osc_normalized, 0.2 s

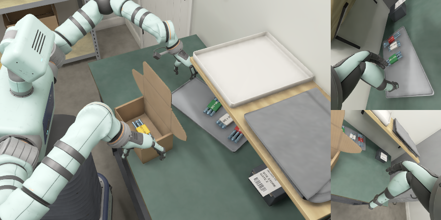R 454 -260 1140, 0 0 -100, 100 0 0, 81, tips 13 -10 103, 18 89 104, 3 90 105. L 624 197 995, -2 7 -100, -91 42 5, 50, tips 13 -8 104, 18 -70 105, 4 -70 105. Base. Camera 480 -701 1856, 5 64 -77, 100 -7 1

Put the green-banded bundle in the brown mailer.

[0.000, 0.000, 0.000, 0.000, 0.000, 0.000, -1.00, 0.000, 0.000, 0.000, 0.000, 0.000, 0.000, 0.000, 0.000, 0.000, 0.224, -0.091, -0.176, 0.013, -0.026, -0.109, -0.23, 0.000, 0.000, 0.000, 0.000, 0.000, 0.000, 0.000, 0.000, 0.000, 0.000, 0.000, 0.000]
